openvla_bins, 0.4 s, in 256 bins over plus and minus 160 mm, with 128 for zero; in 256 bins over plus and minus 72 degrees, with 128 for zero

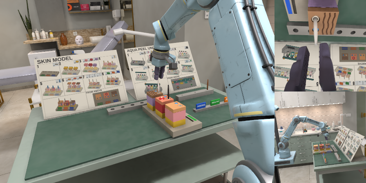R 86 -63 821, -8 86 50, -78 26 -57, 17. Camera 409, -7 -94 -34

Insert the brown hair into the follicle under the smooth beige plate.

179 104 141 132 133 133 61
